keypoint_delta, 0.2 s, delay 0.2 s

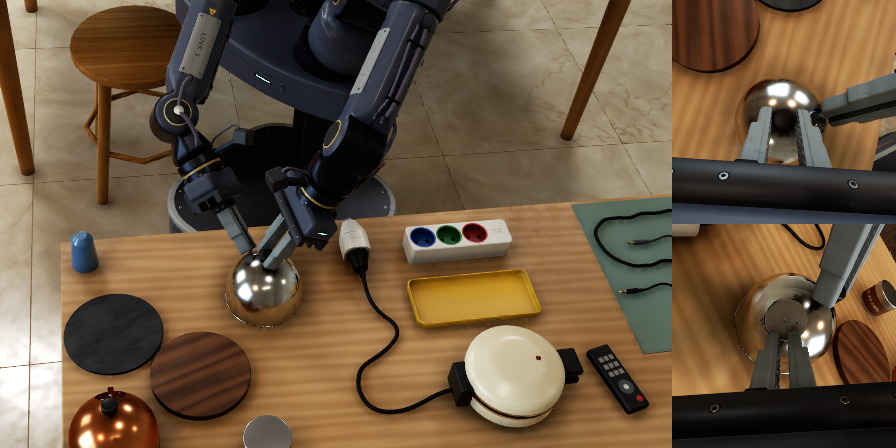R -27 1097 928, 55 55 -63, -27 -60 -76, 7. L 12 1058 880, -47 87 -17, -35 0 94, 21. Camera 1161, 8 74 67, 99 -10 0

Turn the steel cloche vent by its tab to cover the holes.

R500500499506511515494486484 L500500501490500527511501473
